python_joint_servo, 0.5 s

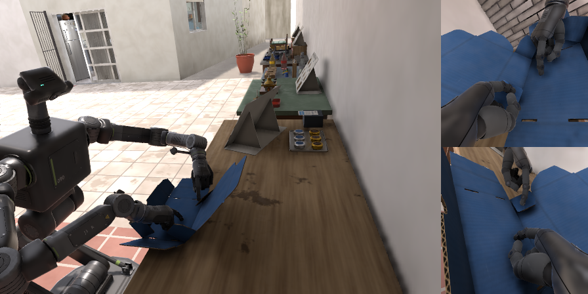R joints 78 46 -77 114 56 -51 27, 511 -76 0, 9 10 -99, 70 70 14, 0, tips 32 77 95, 29 112 120, 6 40 64, -10 37 58, -22 37 55. L joints 68 43 -55 87 99 -56 -31, 574 122 21, 1 -31 -95, -47 84 -28, 0, tips 33 -78 94, 29 -111 121, 5 -40 64, -10 -38 59, -22 -38 54. Torso joints 169. Base. Camera 910 -784 664, -22 88 -42, 97 21 -8
right.servo_j([1.364, 0.810, -1.349, 1.986, 0.980, -0.889, 0.471])
right.gripper.move(0.000)
right.move_thumb(0.032, 0.077, 0.095)
right.move_index(0.029, 0.112, 0.120)
right.move_middle(0.006, 0.040, 0.064)
right.move_ring(-0.010, 0.037, 0.058)
right.move_little(-0.022, 0.037, 0.055)
left.servo_j([1.194, 0.750, -0.967, 1.527, 1.721, -0.971, -0.541])
left.gripper.move(0.000)
left.move_thumb(0.033, -0.078, 0.094)
left.move_index(0.029, -0.111, 0.121)
left.move_middle(0.005, -0.040, 0.064)
left.move_ring(-0.010, -0.038, 0.059)
left.move_little(-0.022, -0.038, 0.054)
torso.move(0.169)
base.move(0.000, 0.000, 0.000)

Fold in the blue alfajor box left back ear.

right.servo_j([1.371, 0.791, -1.373, 1.965, 0.997, -0.940, 0.460])
right.move_thumb(0.033, 0.077, 0.095)
right.move_index(0.025, 0.082, 0.126)
right.move_middle(0.006, 0.040, 0.065)
left.servo_j([1.233, 0.848, -0.940, 1.694, 1.705, -1.014, -0.442])
left.move_little(-0.022, -0.037, 0.055)
